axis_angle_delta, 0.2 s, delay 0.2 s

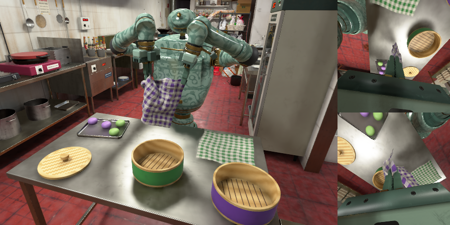R 545 -49 324, -1 1 -100, -86 51 1, 2. L 543 113 321, -1 -24 -97, 100 0 -1, 2. Base. Camera 1354 280 554, -87 -25 -42, -28 96 1

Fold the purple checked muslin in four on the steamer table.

right position: 3.4 0.4 -4.9; rotation: -0.03 -0.06 1.00 10.7; gripper: 0.0
left position: 3.4 0.0 -4.3; rotation: 0.94 -0.33 0.12 2.1; gripper: 0.0
base: 0.0 0.0 0.0
